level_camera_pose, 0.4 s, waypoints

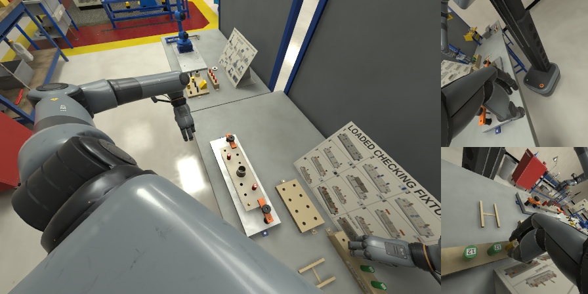R 470 645 -7, 0 100 -1, -94 0 34, 11, tips 17 33 123, 25 62 125, 6 59 124, -13 40 65. L -163 583 460, 0 100 1, -44 -1 90, 42, tips 17 -17 124, 26 -76 125, 6 -76 124, -13 -40 66. Base. Camera 727, 0 83 55, 100 0 0
R617661248500600499406500534011t500500500i500500500m500500500r500500500 L459646365500600501456499590042t500500500i500500500m500500500r500500500 B500500500

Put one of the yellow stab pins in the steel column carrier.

R618655248500600499406500534000t502516494i499491497m500492497r500500496 Lt500501500
